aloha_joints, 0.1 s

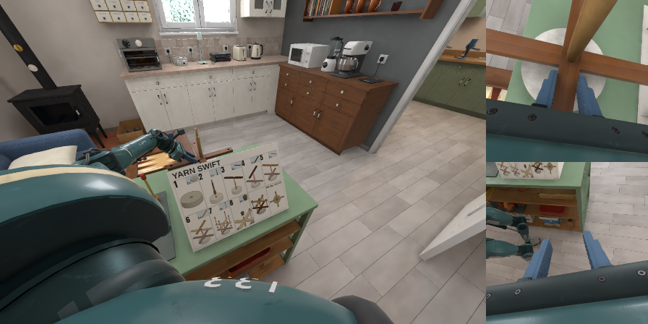R joints 65 64 -44 64 -62 99 -76, 500 -405 347, 12 73 -68, 99 -16 0, 48. L joints 35 64 -36 39 -64 61 -79, 492 610 105, 56 -32 -76, -50 -87 0, 30. Torso joints 435. Base. Head 34 40. Camera 100 47 622, 64 43 -64, 56 -83 0
[0.603, 1.116, -0.627, 0.686, -1.115, 1.068, -1.385, 0.27, 1.141, 1.124, -0.772, 1.126, -1.081, 1.728, -1.333, 0.43, 0.435, 0.000, 0.000, 0.000, 0.590, 0.699]

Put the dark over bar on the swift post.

[0.611, 1.105, -0.628, 0.666, -1.118, 1.078, -1.404, 0.00, 1.141, 1.124, -0.772, 1.125, -1.081, 1.728, -1.334, 0.43, 0.435, 0.000, 0.000, 0.000, 0.589, 0.699]
